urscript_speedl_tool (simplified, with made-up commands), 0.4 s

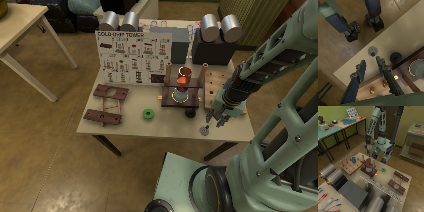R 248 578 266, 1 100 0, -89 1 46, 37. Base. Camera 695, 0 86 51, 100 0 0

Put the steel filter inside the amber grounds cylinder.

speedl(in_tool([0.017, 0.021, 0.051, -0.01, 0.00, -0.13]), a=5)
rq_move(187)
set_base([0.000, 0.000, 0.000])
